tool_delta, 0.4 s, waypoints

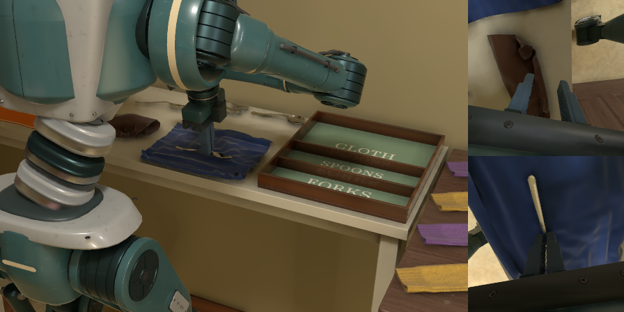R -50 691 1359, 6 99 11, 43 -13 89, 5. L -273 606 1441, 0 100 -1, -72 -1 -70, 36. Base. Camera 719, 0 46 89, 100 -1 0

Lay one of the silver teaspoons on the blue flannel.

R500499504500500500501 L500500500 B500500500
